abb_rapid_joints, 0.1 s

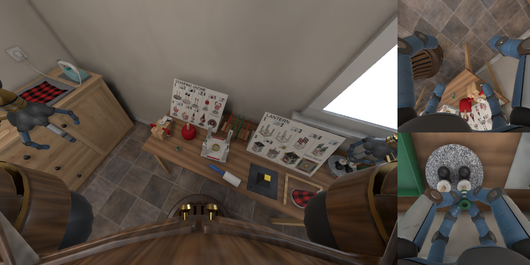R joints 96 79 -101 63 85 -76 -51, 403 -918 136, 0 1 -100, 94 35 1, 17, tips 0 -17 180, 19 0 179, 0 20 180, -18 1 179. L joints 102 86 -86 114 88 -96 -106, 440 647 343, 0 0 -100, 45 89 0, 130, tips 0 75 179, 74 0 179, 0 -74 179, -75 0 179. Torso joints 402. Base. Head 0 57. Camera 103 -1 869, 54 0 -84, 0 -100 0
T_ROB_R: MoveAbsJ [95.6,79.2,-100.6,63.3,85.4,-75.7,-51.1], vmax, fine, tool0;
T_ROB_R: g_MoveTo 17.5;
T_ROB_R: Set_thumb [0.0,-16.7,179.8];
T_ROB_R: Set_index [19.2,0.4,178.9];
T_ROB_R: Set_middle [0.3,20.4,179.9];
T_ROB_R: Set_ring [-18.0,0.7,178.7];
T_ROB_L: MoveAbsJ [102.2,85.8,-85.5,113.5,87.9,-95.5,-105.8], vmax, fine, tool0;
T_ROB_L: g_MoveTo 129.6;
T_ROB_L: Set_thumb [0.0,74.9,179.0];
T_ROB_L: Set_index [74.4,0.0,179.0];
T_ROB_L: Set_middle [0.0,-74.4,179.0];
T_ROB_L: Set_ring [-74.5,0.0,178.9];
Set_torso [402.0];
Set_base [0.0,0.0,0.0];
Set_head [-0.1,56.9];

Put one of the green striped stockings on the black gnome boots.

T_ROB_R: MoveAbsJ [94.9,78.3,-102.3,61.7,85.7,-73.6,-51.7], vmax, fine, tool0;
T_ROB_R: g_MoveTo 2.6;
T_ROB_R: Set_thumb [1.0,-7.6,175.2];
T_ROB_R: Set_index [2.4,4.0,169.1];
T_ROB_R: Set_middle [0.2,2.3,170.5];
T_ROB_R: Set_ring [-4.0,0.6,170.7];
T_ROB_L: MoveAbsJ [102.2,85.9,-85.4,113.5,88.0,-95.6,-105.8], vmax, fine, tool0;
T_ROB_L: g_MoveTo 130.4;
T_ROB_L: Set_thumb [0.0,75.1,178.3];
T_ROB_L: Set_index [74.7,0.0,179.0];
T_ROB_L: Set_middle [0.0,-74.7,179.1];
T_ROB_L: Set_ring [-75.1,0.0,178.7];
Set_torso [400.7];
Set_base [0.1,0.0,0.0];
